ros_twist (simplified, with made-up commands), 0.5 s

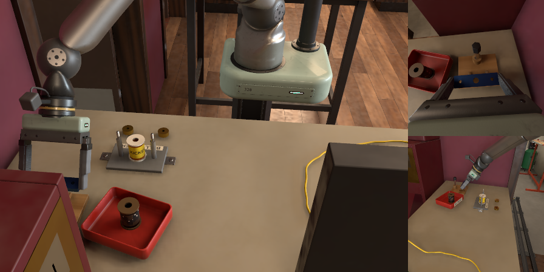R 652 -374 56, 58 1 -81, 2 -100 0, 99. Camera 1155 -41 601, -77 -8 -63, -11 99 1

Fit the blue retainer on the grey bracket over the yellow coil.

twist: {linear: {x: -0.157, y: 0.137, z: 0.080}, angular: {x: 0.00, y: 0.00, z: 0.00}}
gripper: {position: 0.089}
